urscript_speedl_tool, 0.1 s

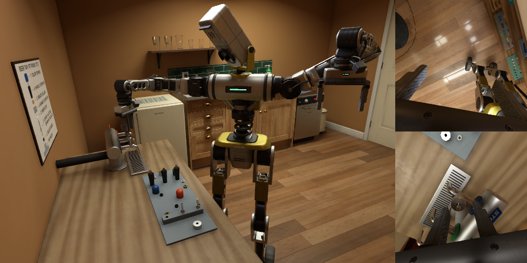R -367 385 1171, 0 100 0, -41 0 -91, 38. L 453 218 784, 0 100 0, -94 0 33, 110. Base. Camera 641, -2 34 94, 100 5 0

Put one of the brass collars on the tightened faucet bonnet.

speedl(in_tool([0.178, 0.177, 0.029, 0.01, 0.03, -1.19]), a=5) # right
rq_move(166) # right
speedl(in_tool([0.000, 0.000, 0.000, 0.00, 0.00, 0.00]), a=5) # left
rq_move(0) # left
set_base([0.000, 0.000, 0.00])
